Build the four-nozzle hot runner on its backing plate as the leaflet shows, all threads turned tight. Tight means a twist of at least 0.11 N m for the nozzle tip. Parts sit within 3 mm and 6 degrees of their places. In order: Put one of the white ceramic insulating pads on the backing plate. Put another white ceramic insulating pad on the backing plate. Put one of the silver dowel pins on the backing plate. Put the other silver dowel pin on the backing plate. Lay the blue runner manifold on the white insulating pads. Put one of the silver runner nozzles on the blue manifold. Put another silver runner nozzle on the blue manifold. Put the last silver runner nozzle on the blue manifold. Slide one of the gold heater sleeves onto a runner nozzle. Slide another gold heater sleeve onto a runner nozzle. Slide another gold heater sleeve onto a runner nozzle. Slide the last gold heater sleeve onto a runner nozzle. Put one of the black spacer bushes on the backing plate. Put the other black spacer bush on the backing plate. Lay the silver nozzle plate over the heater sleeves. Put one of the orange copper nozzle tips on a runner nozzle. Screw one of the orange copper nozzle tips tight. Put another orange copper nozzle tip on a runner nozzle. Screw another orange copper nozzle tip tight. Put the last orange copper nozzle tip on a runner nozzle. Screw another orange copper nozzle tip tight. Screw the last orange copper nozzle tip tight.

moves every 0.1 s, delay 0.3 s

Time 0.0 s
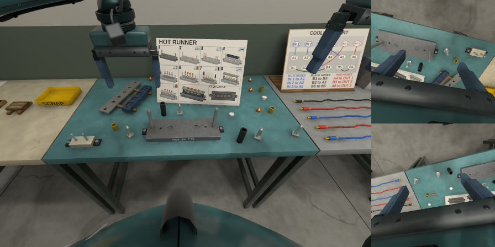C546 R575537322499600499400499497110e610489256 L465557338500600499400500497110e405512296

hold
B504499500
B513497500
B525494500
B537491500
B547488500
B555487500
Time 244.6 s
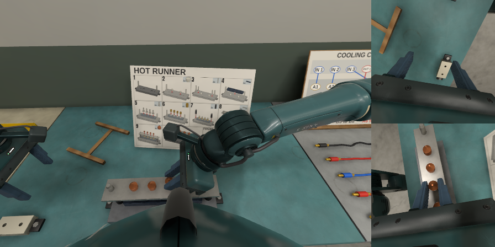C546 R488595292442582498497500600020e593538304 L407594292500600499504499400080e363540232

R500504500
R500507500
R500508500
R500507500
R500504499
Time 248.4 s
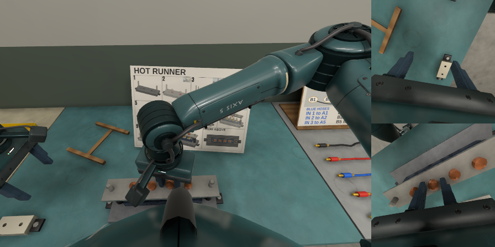C546 R489599291501600500400501505030e559528313 L407594292500600499504499400080e363540232

hold
R500500500500501500470
hold
hold
hold
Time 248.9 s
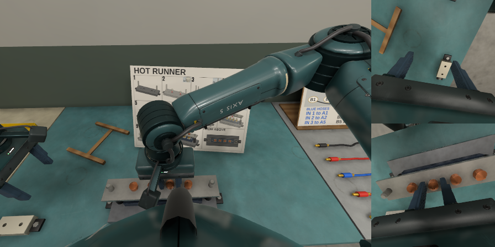C546 R489599291501600500400501496029e559528313 L407594292500600499504499400080e363540232

R500500500500503500500
R500500500500522500500
R500500500500542500500e498494499
R500500500500552500500
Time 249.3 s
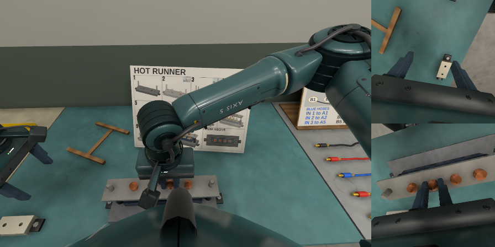C546 R489599291501600500400501497020e559528313 L407594292500600499504499400080e363540232

R500500500500554500500
R500500501500553500500
R500500500500553500500
R500500500500554500500e499494499
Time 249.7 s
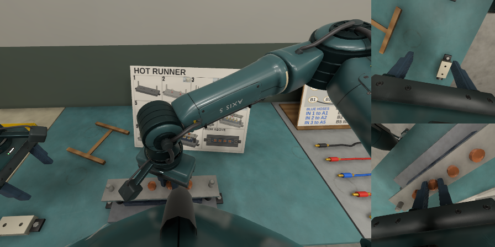C546 R489599291502600500417501556020e558527313 L407594292500600499504499400080e363540232

R501500500500553500500
R501500500500553499500
R500501500500554499500
R500501500500554500500e497492498
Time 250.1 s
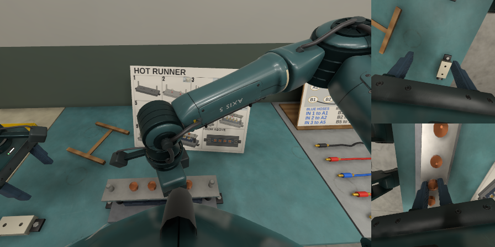C546 R489599292501600500483501599020e558525312 L407594292500600499504499400080e363540232

R500501500500553500500
R500501500500553500500
R500501500500554500500
R500501499500554500500
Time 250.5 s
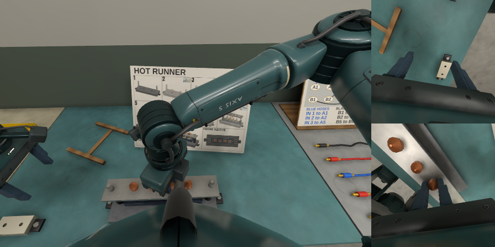C546 R489599292501600499559500581020e557522312 L407594292500600499504499400080e363540232

R500501499500554500500e497492498
R500501499500554500500
R500501500500553500500
R500501500499553500500
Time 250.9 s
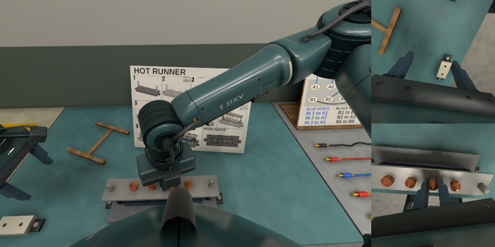C546 R489599292501600500599499513020e557520311 L407594292500600499504499400080e363540232

R500501500499550500500e497492497
R500501499500532500500
hold
hold
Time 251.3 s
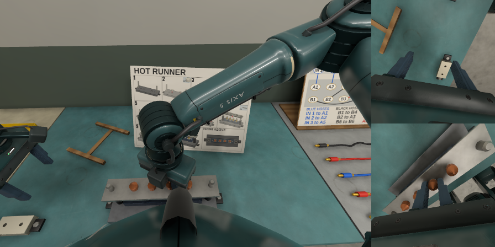C546 R489599292501600500579499438020e556516310 L407594292500600499504499400080e363540232

hold
R500501500499499500510
R500501500500499500509
R500500500500500500500
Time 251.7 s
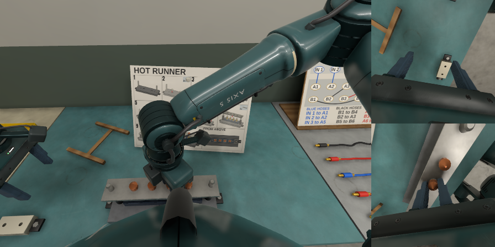C546 R489599292501600500566500425020e556515310 L407594292500600499504499400080e363540232

hold
R500500500500488500500
R500500500500467500500
R500500500500453500500
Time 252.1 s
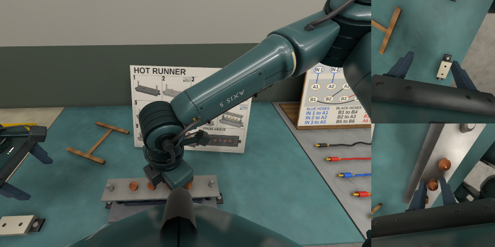C546 R489599291501600500566499425029e556515310 L407594292500600499504499400080e363540232

R500500500500448500500
R500500500500448500500
R500500501500448500500
R500500501500448500500
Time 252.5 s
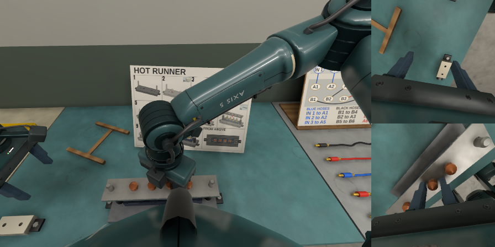C546 R489599291501600500591499458029e556517311 L407594292500600499504499400080e363540232

R500499500500448500500
R500500500500448500500
R500500500500448500500
R499500500500447500500
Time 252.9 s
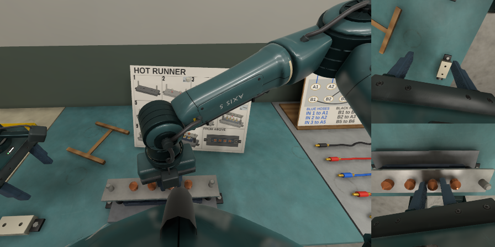C546 R489599292501600499590499543029e557522312 L407594292500600499504499400080e363540232

R500500500500447500500e501503501
R500500500500448500500
R500500500500448500500
R500500500500448500500
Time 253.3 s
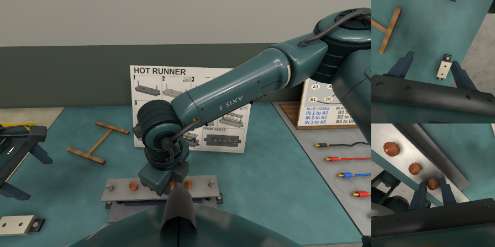C546 R489599292502600500533500594029e557524312 L407594292500600499504499400080e363540232

R500500500500448500500
R500500500500447500500
R500500500500448500500
R500500500500448500500e500501500
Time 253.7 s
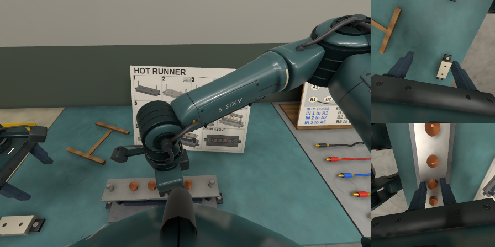C546 R489599292502600500457501590029e558526313 L407594292500600499504499400080e363540232

R500500500500447500500
R500500500500447500500
R500500500500448500500
R500500500500448500500
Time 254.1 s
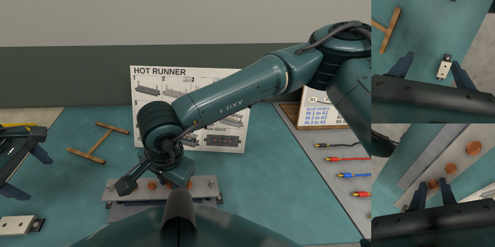C546 R489599292502600501406501533029e558527313 L407594292500600499504499400080e363540232

R500500500500448499500
R500500500500448499500
R500500500500448500500
R500500500500448500500
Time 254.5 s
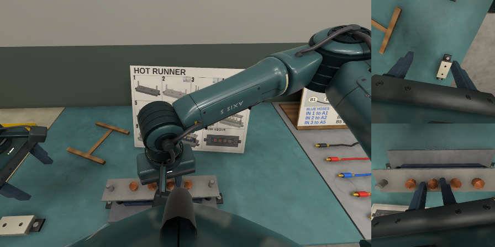C546 R489599292501600500410501457029e559529313 L407594292500600499504499400080e363540232

R500500500500448500500
R500500500500459500500
R500500500500480500500
hold
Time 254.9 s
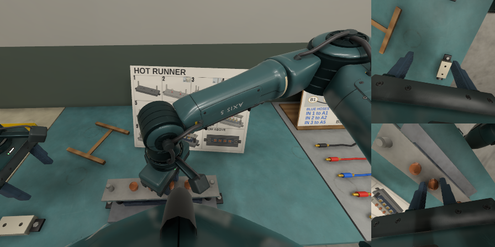C546 R489599292501600500467501406029e559531313 L407594292500600499504499400080e363540232

hold
R500500500500500500471
hold
hold
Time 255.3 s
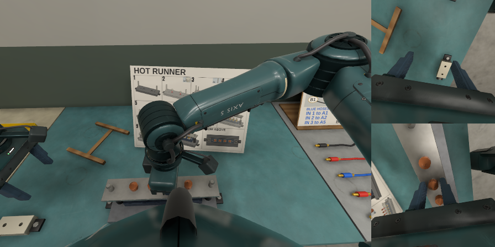C546 R489599292501600500494500400029e559531313 L407594292500600499504499400080e363540232

hold
hold
hold
R500500500500512500500e500497500
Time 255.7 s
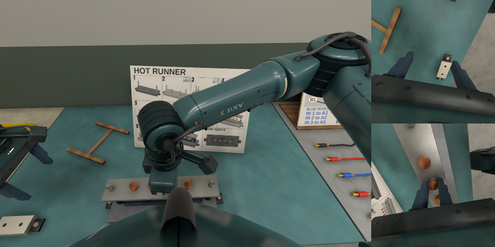C546 R489599292501600500494500400020e559531313 L407594292500600499504499400080e363540232

R500500500500533500500
R500500500500547500500
R500500500500552500500e498495499
R500500500500553500500
R500500500500552500500
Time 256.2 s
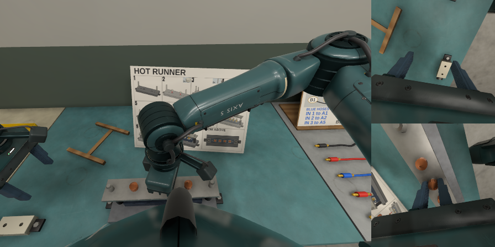C546 R489600292501600500463501407020e559531313 L407594292500600499504499400080e363540232

R500500500500552500500
R500500500500553500500
R500500500500552500500e501495500
R500500500500553501500
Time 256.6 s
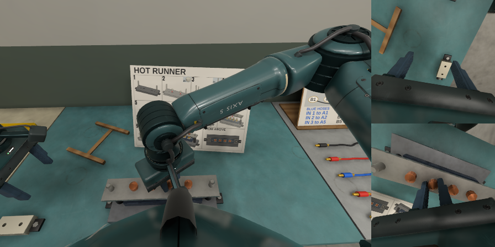C546 R489599292502600501408502461020e558529313 L407594292500600499504499400080e363540232

R500500500500553500500
R500500500500552500500
R500500500500552500500e499494499
R500500500500552500500
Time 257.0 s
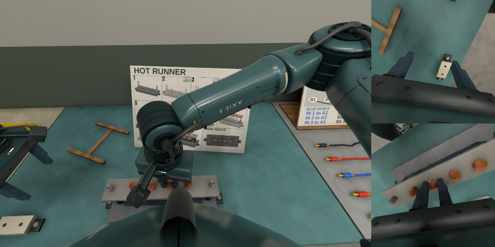C546 R489599292501600500407501538020e558527313 L407594292500600499504499400080e363540232

R500500500500552500500
R500500500500553500500
R500500500500552500500
R500500500500552500500e500493499
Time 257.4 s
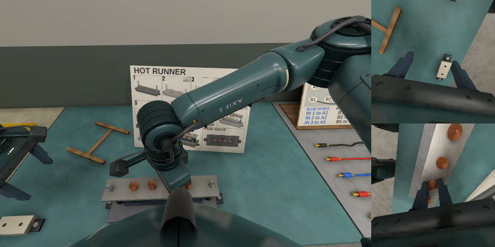C546 R489599292502600500461501592020e558525313 L407594292500600499504499400080e363540232

R500501500500553500500
R500501500500553500500
R500501500500552500500
R500501500500552500500e497492498
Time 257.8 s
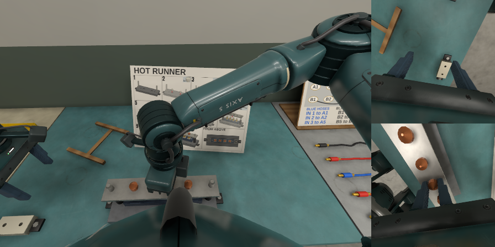C546 R489599292501600499528500596020e558524312 L407594292500600499504499400080e363540232

R500501500500553500500
R500501500500552500500
R500501500500552500500
R500501500500552500500
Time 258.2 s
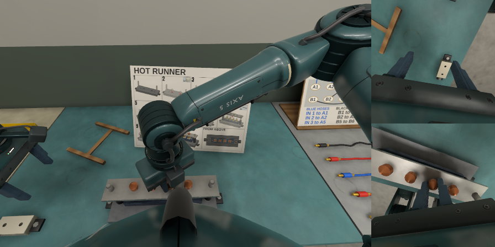C546 R489599292501600500592499538020e557521312 L407594292500600499504499400080e363540232

R500501500500552500500
R500501500500552500500e496490497
R500501500500541500500
R500501500500520500500
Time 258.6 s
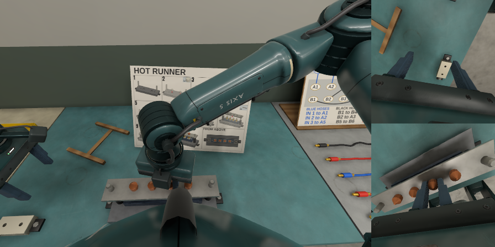C546 R489599292501600500592499462020e556519311 L407594292500600499504499400080e363540232

R500501500499505500500
hold
R500501500500500500500
hold
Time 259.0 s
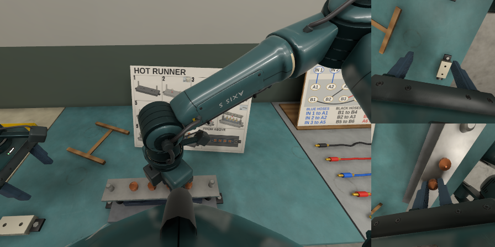C546 R489599292501600500565500424019e556516310 L407594292500600499504499400080e363540232

hold
R500501500500499500510
hold
hold
hold
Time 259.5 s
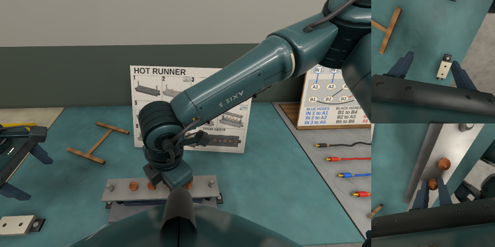C546 R489599292501600500564499424019e556516310 L407594292500600499504499400080e363540232

R500499500500488500500
R500499500500467500500
R500500500500453500500
R500500500500449500500
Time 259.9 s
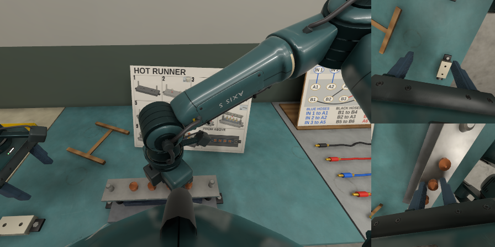C546 R489600292501600500567499425029e556516310 L407594292500600499504499400080e363540232

R500500500500448500500
R500500500500447500500
R500500501500448500500
R500500500500448500500
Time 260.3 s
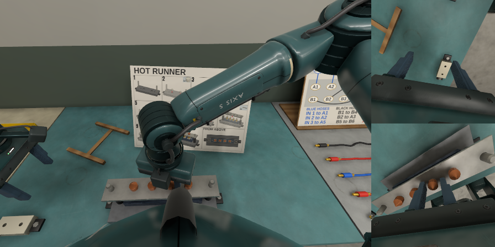C546 R489600291501600499600499494029e557520311 L407594292500600499504499400080e363540232

R500500500500447500500
R500500500500447500500
R500500500500448500500
R500500500500448500500
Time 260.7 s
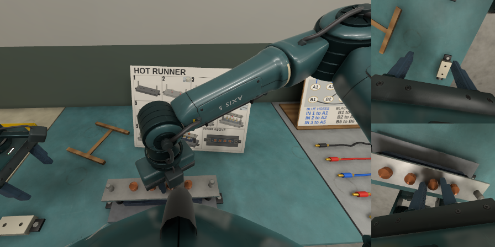C546 R489600291502600499574499567029e557523312 L407594292500600499504499400080e363540232

R500500500500448500500e502502501
R500500500500448500500
R500500500500448500500
R500500500500448500500
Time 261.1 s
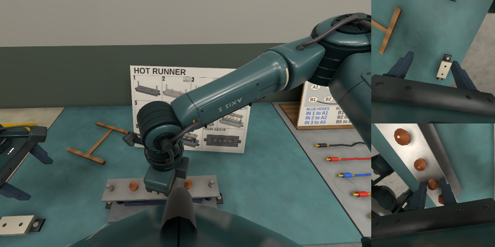C546 R489600292502600500515500599029e558525312 L407594292500600499504499400080e363540232

R500500500500448500500
R500500500500448500500
R500500500500448500500
R500500500500448500500
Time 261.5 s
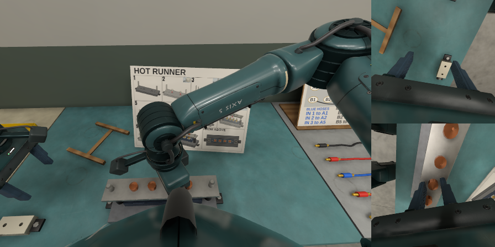C546 R489600292502600500433501575029e558527313 L407594292500600499504499400080e363540232

R500500500500448500500
R500500500500447500500
R500500500500447500500e501500500
R500500500500448500500
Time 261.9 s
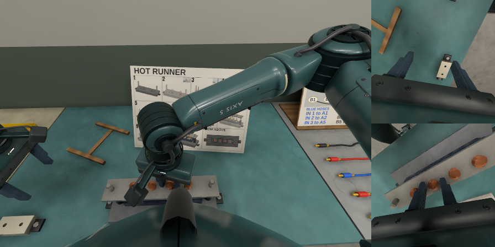C546 R489600292501600501400501506029e559529313 L407594292500600499504499400080e363540232

R500500500500448499500
R500500500500448499500
R499500500500448500500
R500500501500448500500
